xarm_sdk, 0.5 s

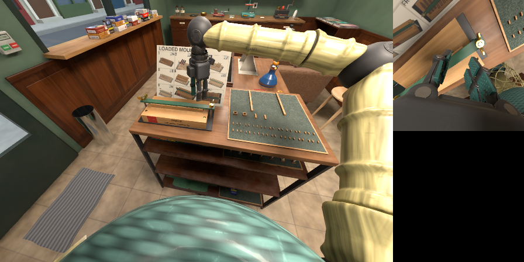R 664 69 154, 1 0 -100, -82 -57 -1, 40. Camera 128 10 492, 66 9 -74, 13 -99 0
arm.set_servo_cartesian([663.6, 69.4, 153.5, -179.4, -0.2, -55.5])
arm.set_gripper_position(303)

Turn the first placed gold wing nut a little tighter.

arm.set_servo_cartesian([661.1, 6.1, 153.0, -180.1, -0.6, -18.3])
